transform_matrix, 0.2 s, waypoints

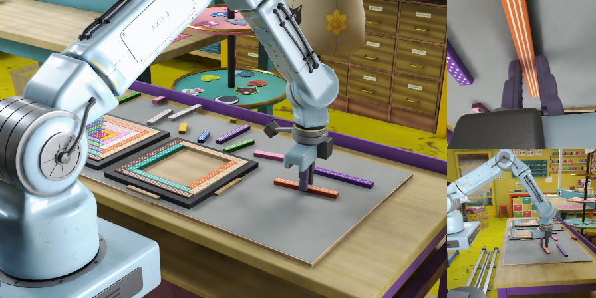R 604 -117 746, 0 0 -100, -99 -15 0, 15. Base. Camera -446 -706 1352, 73 55 -41, 60 -80 -1
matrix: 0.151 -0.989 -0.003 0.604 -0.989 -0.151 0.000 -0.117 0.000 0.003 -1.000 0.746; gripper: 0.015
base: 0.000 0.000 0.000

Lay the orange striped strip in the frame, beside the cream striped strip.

matrix: 0.152 -0.988 0.003 0.604 -0.988 -0.152 -0.007 -0.110 0.007 -0.002 -1.000 0.769; gripper: 0.000
base: 0.000 -0.001 0.000
